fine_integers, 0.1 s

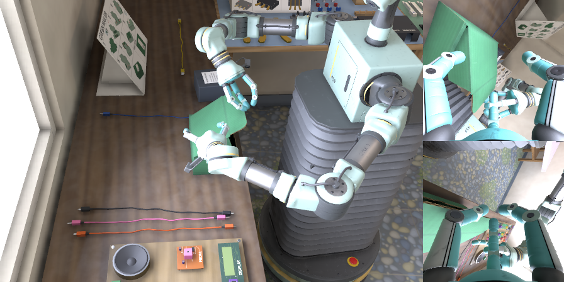R 414 27 1018, -44 62 -65, 5 74 67, 20, tips 0 -18 147, 16 9 146, -15 9 147. L 563 121 974, 7 -87 -48, 91 -15 40, 103, tips 0 60 147, 52 -29 147, -51 -30 147. Base. Camera 720 1084 1892, -13 -71 -69, -99 15 3
41388,2717,101757,1668,-25052,-9879,2025,0,-1825,14696,1580,937,14636,-1527,904,14685,56306,12116,97431,17731,11860,-6214,10316,0,5984,14688,5201,-2948,14682,-5120,-2953,14665,0,0,0

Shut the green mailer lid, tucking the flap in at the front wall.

41453,2687,101778,1672,-25033,-9907,2091,0,-1944,14703,1590,930,14641,-1527,979,14691,58562,5237,96704,18559,7685,-6917,10356,0,6004,14686,5242,-2961,14678,-5161,-2966,14662,-2,3,4
